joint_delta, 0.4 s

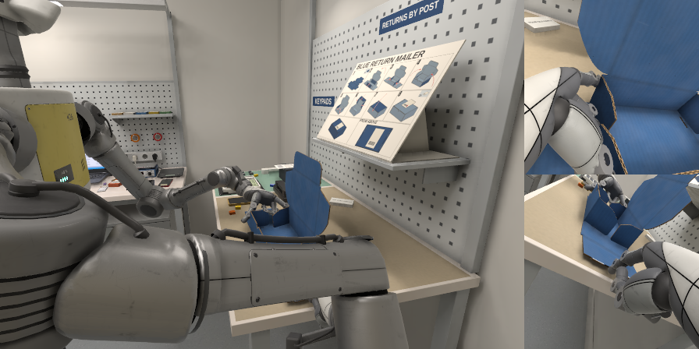R joints 57 67 -71 74 146 -53 -87, 649 -349 -2, 8 27 -96, 23 93 28, 0, tips 27 86 101, 31 113 133, 5 43 70, -11 41 64. L joints 20 20 -21 108 40 -58 60, 647 63 33, 0 -82 -57, -99 -7 9, 104, tips 6 36 119, 27 -138 121, 5 -43 69, -8 -78 129. Torso joints 727. Base. Camera 453 -728 425, 20 94 -28, 98 -21 -2

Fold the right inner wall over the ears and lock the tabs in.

R457484594519459474540500t500499501i501514494m500500499r500499501 L500498494482511496496492t500498501i500511507r493485503 B500500500
